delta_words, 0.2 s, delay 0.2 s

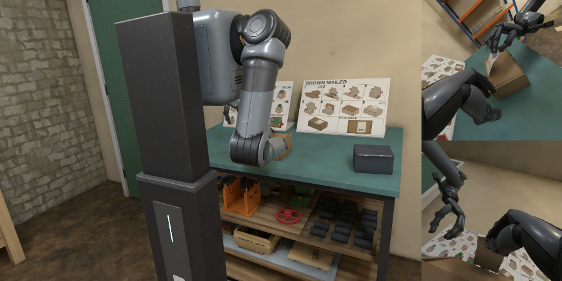R 183 337 1218, 11 30 95, 23 -94 26, 0, tips 17 40 123, 24 53 125, 6 54 125, -13 51 121. L 83 348 1365, 0 100 0, -90 0 43, 36, tips 17 -20 123, 26 -73 125, 6 -73 125, -15 -74 121. Base. Camera 482, -3 30 95, 99 10 0

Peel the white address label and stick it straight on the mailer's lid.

R right 1 down 1 tipaway 0t501506498i499496498m500498499r500500500 L right 1 close 1t500500501i500500500r500500500 B500500500
